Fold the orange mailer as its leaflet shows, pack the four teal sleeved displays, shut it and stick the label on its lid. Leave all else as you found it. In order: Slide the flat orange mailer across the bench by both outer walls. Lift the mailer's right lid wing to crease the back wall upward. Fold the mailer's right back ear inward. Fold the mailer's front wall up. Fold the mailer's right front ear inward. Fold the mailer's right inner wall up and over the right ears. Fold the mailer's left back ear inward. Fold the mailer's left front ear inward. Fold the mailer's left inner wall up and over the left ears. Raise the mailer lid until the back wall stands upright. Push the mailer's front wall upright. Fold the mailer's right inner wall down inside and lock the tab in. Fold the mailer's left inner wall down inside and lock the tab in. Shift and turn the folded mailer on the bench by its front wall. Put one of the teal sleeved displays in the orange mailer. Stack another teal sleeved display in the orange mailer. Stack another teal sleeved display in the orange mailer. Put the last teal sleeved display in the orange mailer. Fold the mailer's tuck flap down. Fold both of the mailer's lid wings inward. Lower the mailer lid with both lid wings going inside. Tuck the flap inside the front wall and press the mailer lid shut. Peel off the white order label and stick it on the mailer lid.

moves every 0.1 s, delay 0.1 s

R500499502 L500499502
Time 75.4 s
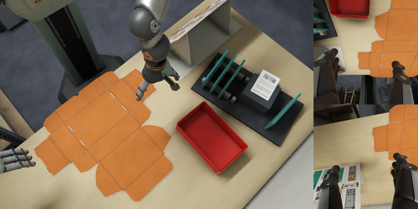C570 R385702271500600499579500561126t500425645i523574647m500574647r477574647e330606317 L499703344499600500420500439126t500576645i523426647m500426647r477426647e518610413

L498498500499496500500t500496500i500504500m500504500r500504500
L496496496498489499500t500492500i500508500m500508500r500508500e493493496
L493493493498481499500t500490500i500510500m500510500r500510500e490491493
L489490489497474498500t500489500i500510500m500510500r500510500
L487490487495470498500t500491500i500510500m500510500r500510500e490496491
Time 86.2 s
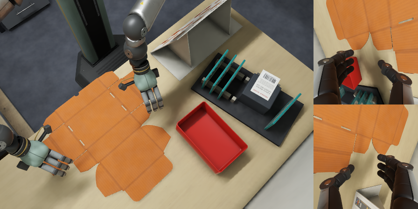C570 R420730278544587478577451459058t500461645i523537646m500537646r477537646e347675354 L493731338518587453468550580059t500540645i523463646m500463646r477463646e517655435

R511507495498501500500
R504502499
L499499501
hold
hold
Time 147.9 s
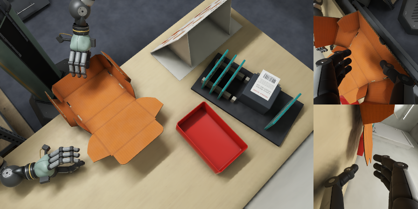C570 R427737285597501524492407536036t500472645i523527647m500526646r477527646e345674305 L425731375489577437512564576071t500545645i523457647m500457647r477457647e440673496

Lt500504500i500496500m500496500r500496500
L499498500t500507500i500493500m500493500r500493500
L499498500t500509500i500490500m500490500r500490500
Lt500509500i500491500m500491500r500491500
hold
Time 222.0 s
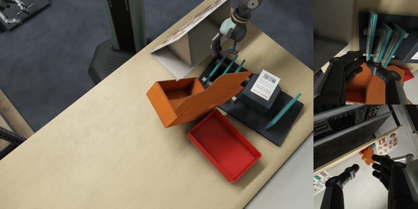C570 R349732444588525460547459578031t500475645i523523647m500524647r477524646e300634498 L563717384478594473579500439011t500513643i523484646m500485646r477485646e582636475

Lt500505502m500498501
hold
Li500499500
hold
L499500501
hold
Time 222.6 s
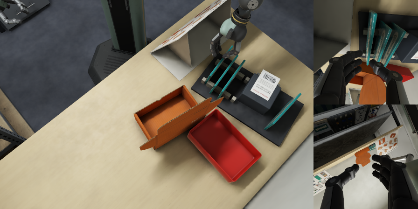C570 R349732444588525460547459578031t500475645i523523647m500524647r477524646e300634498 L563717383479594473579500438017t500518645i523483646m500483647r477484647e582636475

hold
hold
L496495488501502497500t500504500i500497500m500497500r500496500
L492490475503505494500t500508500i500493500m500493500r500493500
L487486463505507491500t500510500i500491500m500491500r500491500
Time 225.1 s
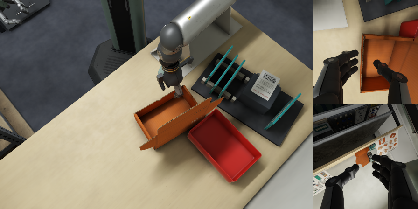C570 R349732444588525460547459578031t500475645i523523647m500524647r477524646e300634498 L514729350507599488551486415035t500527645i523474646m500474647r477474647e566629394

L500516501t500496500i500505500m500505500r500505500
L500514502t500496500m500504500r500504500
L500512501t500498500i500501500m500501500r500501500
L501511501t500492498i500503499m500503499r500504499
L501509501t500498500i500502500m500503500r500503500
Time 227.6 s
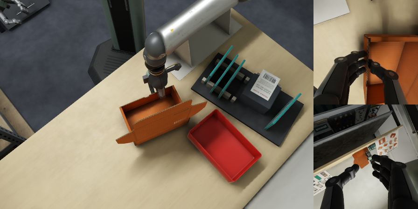C570 R349732444588525460547459578031t500475645i523523647m500524647r477524646e300634498 L498739354504599487529487405000t500510645i523492646m500493646r477495646e557634385

L472499506499513500500r500507497
L471500507500513500500
L471499507500513500500
L472499506500513500500
L472499506500513501500
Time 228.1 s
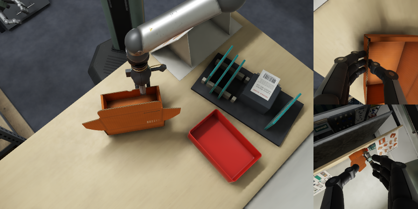C570 R349732444588525460547459578031t500475645i523523647m500524647r477524646e300634498 L482739358501599487505486401000t500510645i523492646m500494646r477495646e547635377

L472499506500513501500
L473499506499513500500e478500487
L478499505499510500500e482498489
L484499504500508500500
L493500502
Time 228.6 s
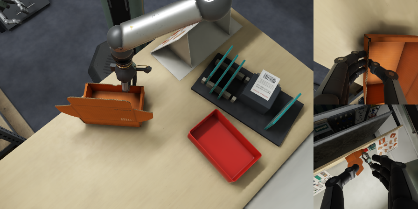C570 R349732444588525460547459578031t500475645i523523647m500524647r477524646e300634498 L468739361498599487484486402000t500510645i523492646m500494646r477495646e537635372

hold
hold
hold
L501499501
hold
hold
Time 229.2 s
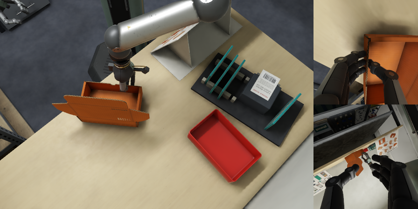C570 R349732444588525460547459578031t500475645i523523647m500524647r477524646e300634498 L468739361498599487484486402000t500510645i523492646m500494646r477495646e536635372

L502498501
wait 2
Li500508496
hold
Lt500493497i500504499m500503499r500503499
Lt500499500i500500501m500500501r500501500
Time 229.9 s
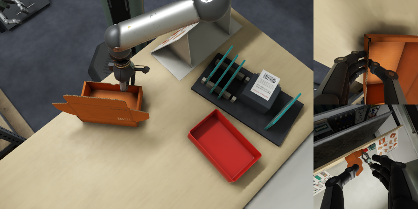C570 R349732444588525460547459578031t500475645i523523647m500524647r477524646e300634498 L468738361498599487484486402000t500510645i523493646m500494646r477495646e536635372

Lt500501500i500499500m500499500r500499500
hold
Lt500501499i500499499m500499499r500499499
Li500498500m500498500r500498500
Lt500505499i500495500m500495500r500495500
Lt500509500i500492500m500491500r500490501
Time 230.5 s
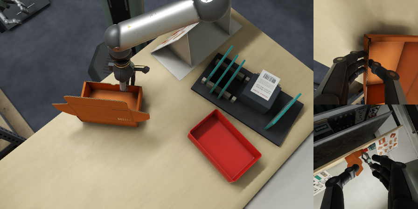C570 R349732444588525460547459578031t500475645i523523647m500524647r477524646e300634498 L468738361498599486484486402004t500513644i523489646m500490647r477492646e536635372

Lt500511500i500489500m500488500r500487500
Lt500512500i500488500m500487500r500486500
Lt500510500i500490500m500489500r500489500
Li500493500
Lr500496500
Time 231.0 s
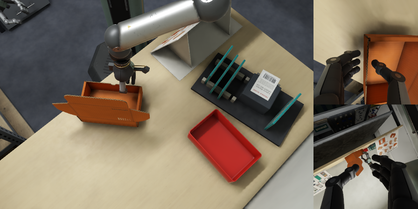C570 R349732444588525460547459578031t500475645i523523647m500524647r477524646e300634498 L468738361498599486484486402032t500526645i523476646m500476646r477476646e536635372

hold
Lr500499500
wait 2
L501492501
L501483501
L501475500
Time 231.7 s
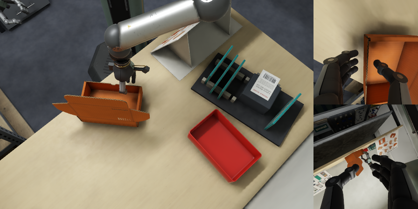C570 R349732444588525460547459578031t500475645i523523647m500524647r477524646e300634498 L468735361498599486484486402037t500528645i523473646m500474646r477474646e537633372

L504472499
L516475493500496500500
L530482486501491501500
L541490481501488501500
L546497478501486500500
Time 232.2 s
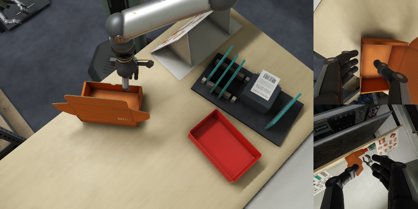C570 R349732444588525460547459578031t500475645i523523647m500524647r477524646e300634498 L477724356498599487493487401037t500528645i523473646m500474646r477474646e548628378

L547500478501486500500e524495518
L547500477501486500500
L547500477501486500500
L547500478501486500500
L548501478501485500500
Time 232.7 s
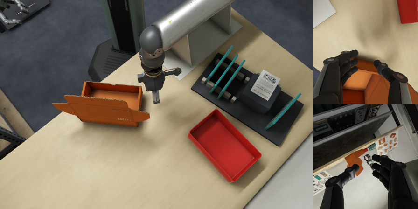C570 R349732444588525460547459578031t500475645i523523647m500524647r477524646e300634498 L502724342501599489519489402037t500528645i523473646m500474646r477474646e560627387

L548501478501484501500
L548502479501483501500
L548502479501483500500
L547502479501483500500e500499499
L545502480501483500500e498498496
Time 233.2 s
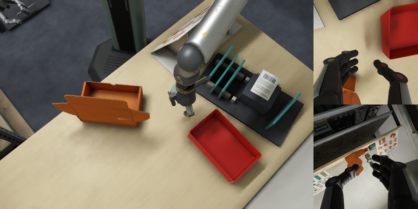C570 R349732444588525460547459578031t500475645i523523647m500524647r477524646e300634498 L528726329503600493548492413037t500528645i523473646m500474646r477474646e564627391

L536501484501487500500
L526500489500490500500
L514499495
L505500499
L501499501500500499500
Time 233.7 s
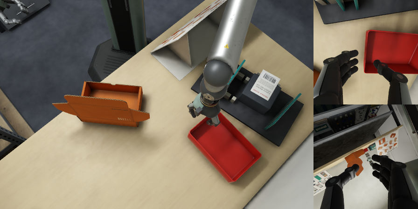C570 R349732444588525460547459578031t500475645i523523647m500524647r477524646e300634498 L542726322504600495564494423037t500528645i523473646m500474646r477474646e563627390

L500499501
hold
hold
hold
L500508502
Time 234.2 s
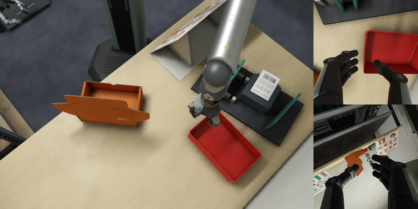C570 R349732444588525460547459578031t500475645i523523647m500524647r477524646e300634498 L542726322504600495564493423037t500528645i523473646m500474646r477474646e563627390

L500517502
L500524503
L499527504
L496522506
L493514509
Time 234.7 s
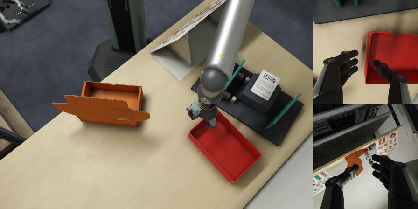C570 R349732444588525460547459578031t500475645i523523647m500524647r477524646e300634498 L541739324504600495564493423037t500528645i523473646m500474646r477474646e561632389

L490506511
L487501512
L485500512
L484500512t500499500
L484499511
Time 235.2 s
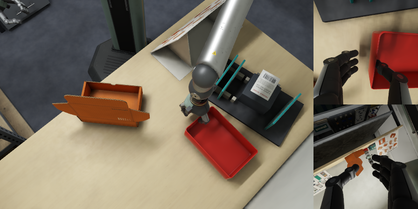C570 R349732444588525460547459578031t500475645i523523647m500524647r477524646e300634498 L534740330504600495564493423038t500529645i523473646m500474646r477474646e562633390

L485499511
L489499509
L493499506
L496500503t500499500
L499499501
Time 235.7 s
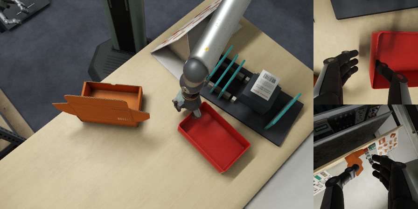C570 R349732444588525460547459578031t500475645i523523647m500524647r477524646e300634498 L529740333504600495564493423037t500529645i523473646m500474646r477474646e563633391

L502498499t500498500
L504495497t500499500
L505489496
L505483496t500501500
L504477497e502488502
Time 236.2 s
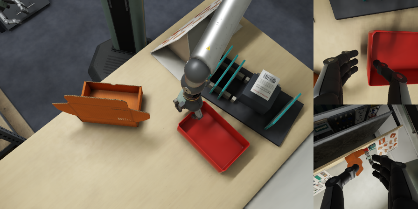C570 R349732444588525460547459578031t500475645i523523647m500524647r477524646e300634498 L530736331504600495564493423036t500528645i523473646m500474646r477474646e563632391

L503472498
L501475499
L501483501
L501491501
hold
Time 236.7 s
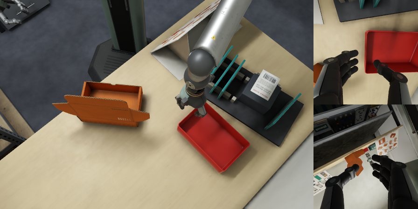C570 R349732444588525460547459578031t500475645i523523647m500524647r477524646e300634498 L531726331504600495564493423037t500528645i523473646m500474646r477474646e565627392

hold
L508498512498498503500t500499500i500501500m500501500r500501500
L516496524496496505500t500495500i500505500m500505500r500504500
L524493535494495507500t500492500
L528492542493494509500t500495500i500505500m500505500r500504500
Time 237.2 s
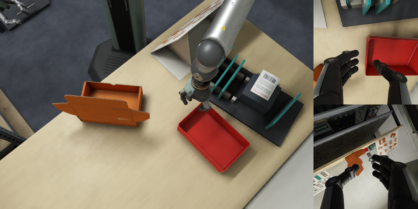C570 R349732444588525460547459578031t500475645i523523647m500524647r477524646e300634498 L537724339498599490568494427030t500525645i523477646m500477646r477476646e574627406

L529493545493493510500t500495500i500505500m500505500r500504500
L529493545494493510500t500496500i500505500m500505500r500504500
L528493544494494509500r500504500e515502574
L528494544494494508500t500498500i500501500m500501500r500501500e508504573
L527495544496496506500t500494498i500503499m500503499r500503499e501504568
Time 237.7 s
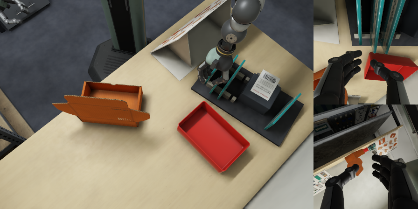C570 R349732444588525460547459578031t500475645i523523647m500524647r477524646e300634498 L553720362484596477577498436019t500519645i523482646m500482646r477481646e587628446

L527495544498498504500t500499500i500501500m500501500r500502500e496500559
L527496544499499503500t500496499i500502500m500502500e493499552
L526496543499499502500t500502501i500500501m500500501r500499501e491498548
L522497536499499501500r500500501e491498538
L515497525499499501500t500502501m500499500
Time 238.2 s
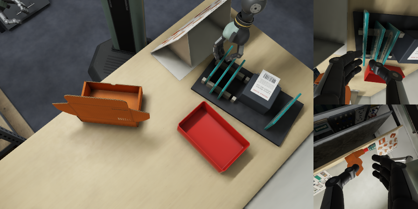C570 R349732444588525460547459578031t500475645i523523647m500524647r477524646e300634498 L568718384480594473579500439016t500518644i523483647m500484647r477482647e583628474

L508499513r500501500
hold
hold
hold
hold
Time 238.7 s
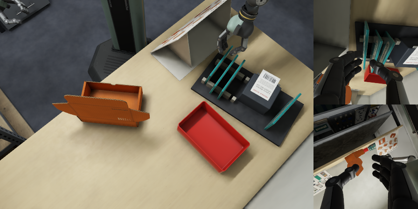C570 R349732444588525460547459578031t500475645i523523647m500524647r477524646e300634497 L570718387479594473579500439018t500519645i523483647m500483646r477483647e582628478

hold
L498507499
L495516496
L494522494500501500500
L493524493
L495519495e503509489
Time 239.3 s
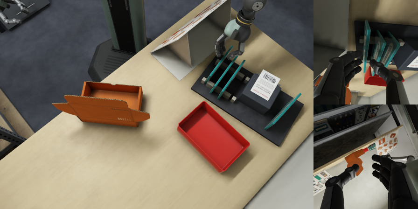C570 R349732444588525460547459578031t500475645i523523647m500524647r477524646e300634497 L567727385479594473579500438018t500519645i523483647m500483646r477483647e584629473

L497513497t500498500i500503500m500501500r500502500
L498507499t500495500i500506500m500505500r500505500
L499503500r500505500
L500501500t500495500i500506500m500505500r500505500
L500501499t500495500i500506500m500505500r500506500
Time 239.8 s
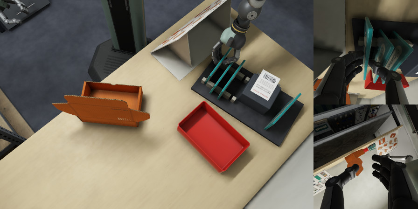C570 R349732444588525460547459578031t500475645i523523647m500524647r477524646e300634498 L566731384479594473579500438010t500515645i523488647m500487647r477487647e584631471

Lt500495500i500501499m500505500r500506500
L501501499t500500499m500505500r500506500
L501502499t500497499i500504498m500501499r500501499
Lt500494497i500507498m500502498r500503498
Lt500490496i500508498m500504498r500504497
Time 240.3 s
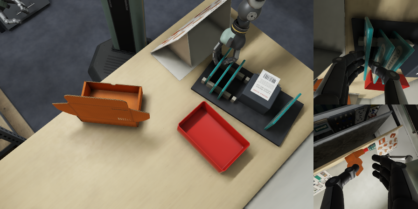C570 R349732444588525460547459578031t500475645i523523647m500524647r477524646e300634498 L566731384479594473579500438006t500513645i523489647m500490647r477491647e584631470

L501500499t500490496r500505498
L501495499r500505498
L501488499m500505498
L501475500i500508497
L500465501e497494511
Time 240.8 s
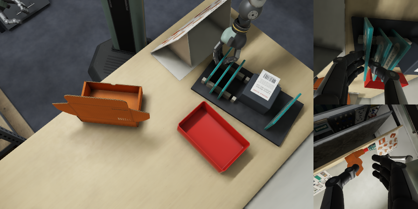C570 R349732444588525460547459578031t500475645i523523647m500524647r477524646e300634498 L566726383479594473579500438004t500512645i523489647m500490646r477491647e584629472

L500456501e497496511
L500452501
L500459501
L500471500
L500485500
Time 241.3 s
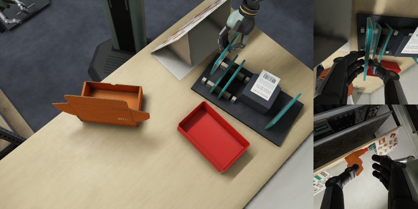C570 R349732444588525460547459578031t500475645i523523647m500524647r477524646e300634498 L566704384479594473579500438004t500512645i523490647m500490646r477491647e583626476

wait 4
L500500500
hold
L500500500
hold
hold
L490499492499503500500
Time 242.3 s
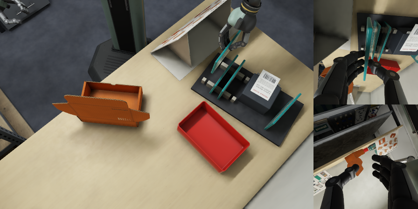C570 R349732444588525460547459578031t500475645i523523647m500524647r477524646e300634498 L566704383479594473579500438004t500512645i523490647m500490646r477491647e583626476

L479499484497506499500e505506486
L469499476496509498500i500506498r500506497
L463499471495512497500
L461499469494513497500
L461499469494512497500
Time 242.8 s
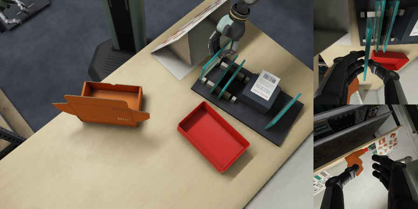C570 R349732444588525460547459578031t500475645i523523647m500524647r477524646e300634497 L552703372478593470568493427004t500512645i523490647m500490646r477491646e586627463

L461499470494512498500e505503462
L462498470494512498500e502504462
L461498470494512497500
L460499471494512497500
L458501475494513498500
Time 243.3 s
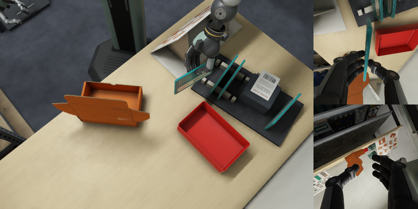C570 R349732444588525460547459578031t500475645i523523647m500524647r477524646e300634498 L527703354475590466547480414004t500512645i523490647m500490646r477491646e586627440

L456501480493513498500
L454503486493512497500
L452505492493512497500
L453506497494511497500
L452507500494511497500
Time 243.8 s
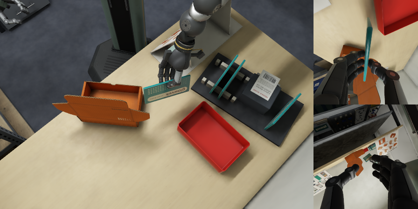C570 R349732444588525460547459578031t500475645i523523647m500524647r477524646e300634498 L501706347471587461525468409004t500512645i523490647m500490646r477491646e581627419

L452507501494511498500
L451507501494511498500e482503461
L452507501493511497500e477501459
L452508501493512497500
L451508501494512498500
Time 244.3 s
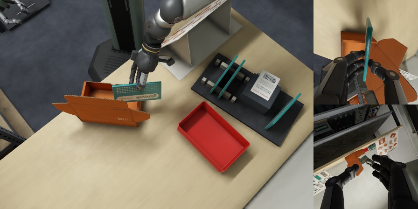C570 R349732444588525460547459578031t500475645i523523647m500524647r477524646e300634498 L477710348467585458506458410004t500512645i523490647m500490646r477491646e569629398

L453509500494511498500
L461515496494508498500
L470523491495506499500
L483528486496503499500
L492529484497501500500e486514491
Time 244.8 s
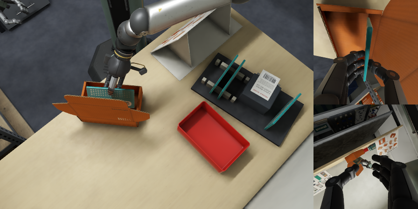C570 R349732444588525460547459578031t500475645i523523647m500524647r477524646e300634498 L455719345463581456490449415004t500512645i523490647m500490646r477491646e554637383

L497528487
L500526492
L501523496
L501520496t500493497i500505498m500504498r500504498
L500520495501499498500t500498499i500502499m500501499r500501499
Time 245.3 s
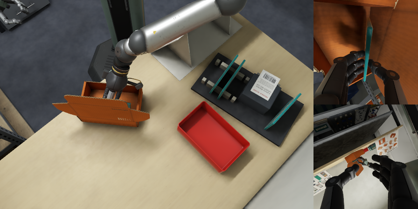C570 R349732444588525460547459578031t500475645i523523647m500524647r477524646e300634498 L453735339463581454490447416004t500512645i523490647m500490646r477491646e550643382

L500520495503498496500t500501500i500499500m500499500r500499500
L499515496505498494500
L499509498506497493500
L500505500507497492500t500501500i500499500
L500505501507497492500t500503500i500497500m500498500r500500499
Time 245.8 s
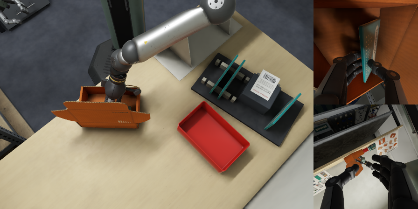C570 R349732444588525460547459578031t500475645i523523647m500524647r477524646e300634498 L452742338472587460488455411008t500513645i523489647m500488647r477487647e540645376

L500507501507496492500t500507500i500493499m500494499r500496499e472498485
L500508501508496492500t500503500i500497499m500498499r500499499
L500507501507497491500t500506500i500496500m500496499r500497499
L500507502507497492500t500509500i500495500m500493500r500494499
L500505505506497493500t500513501i500491500m500489500r500490499
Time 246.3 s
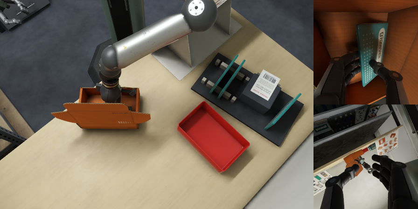C570 R349732444588525460547459578031t500475645i523523647m500524647r477524646e300634498 L452747338491595471488470405021t500520644i523482647m500481646r477482646e526645369

L501503507505497494500t500517500i500488499m500486499r500487499
L501501505503498496500t500515500i500489499m500492500r500492501
Lt500504500i500495499m500498500
Lt500497500i500499500
Li500502500
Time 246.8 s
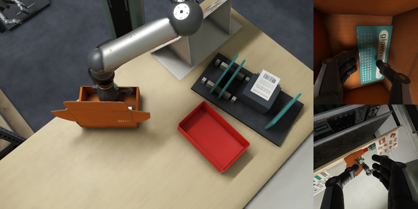C570 R349732444588525460547459578031t500475645i523523647m500524647r477524646e300634498 L452748340497597476489476404046t500534645i523470646m500471646r477471647e521645368

Lr500501500
hold
L501499501
L502499501
L502499501
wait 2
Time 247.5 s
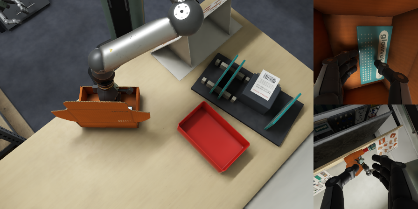C570 R349732444588525460547459578031t500475645i523523647m500524647r477524646e300634498 L453748340497597476489476404041t500530645i523472646m500472646r477472647e521645368

L499496501500495500500r500501500
L497491502500491501500t500496499i500502500m500501500r500503499
L497479501500494501500t500493499i500503500m500503500r500504499
L500466501500498500500
L501455502t500499500r500502500e501469495
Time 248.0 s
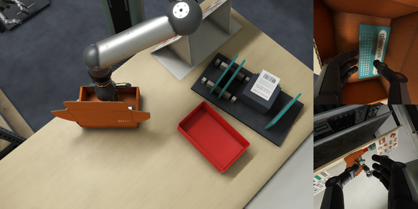C570 R349732444588525460547459578031t500475645i523523647m500524647r477524646e300634498 L451737341499597476497476403033t500525644i523474646m500474646r477475646e520642367

L504452504500499500500t500498501i500504501m500504501r500504501e500456495
Re500501500 L520461506501495500500t500497501i500504501e513454500
L538473509503490501500i500505500m500504500r500504500e529469508
L552487511504487502500t500496501i500506500m500506500r500505500e543488516
L559496510504486502500t500499500i500502500m500501500r500501500e547497521
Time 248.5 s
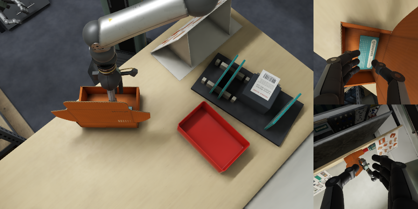C570 R349732444588525460547459578031t500475645i523523647m500524647r477524646e300634498 L466721344501598479510479403026t500522645i523479647m500479647r477480647e533624370

L561501510504485502500t500496499i500503499m500503499r500502499e547501525
L560501511504485502500t500498500i500502500m500502500r500501500
L559501511503485502500t500498500
L560501512503485501500t500495498i500503499m500503499r500503499
L560500512504485501500t500499500i500501500m500501500r500501500
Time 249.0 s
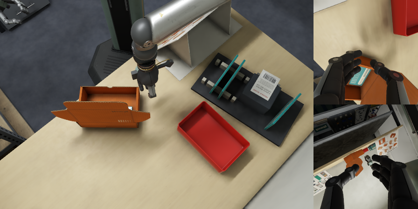C570 R349732444588525460547459578031t500475645i523523647m500524647r477524646e300634498 L498722349502599485538486408019t500519645i523483647m500482647r477482646e560625387

L559500513504485502500t500498500i500501500m500501500
L559499515504486502500t500496499i500503500m500502500r500502500
L558497517503487501500t500501500i500499500m500501500r500501500
L557495520503488501500i500499500
L556494522503488501500t500502501
